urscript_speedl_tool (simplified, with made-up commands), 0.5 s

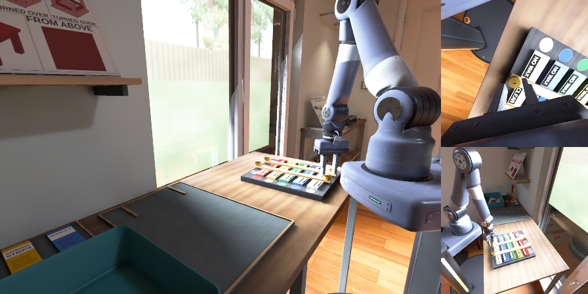R 409 316 860, 0 100 0, -100 0 -7, 34. Base. Camera 395, 0 24 97, 100 1 0

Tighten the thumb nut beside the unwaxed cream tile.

speedl(in_tool([-0.001, 0.001, 0.004, 0.00, 0.00, 0.00]), a=5)
rq_move(175)
set_base([0.000, 0.000, 0.000])
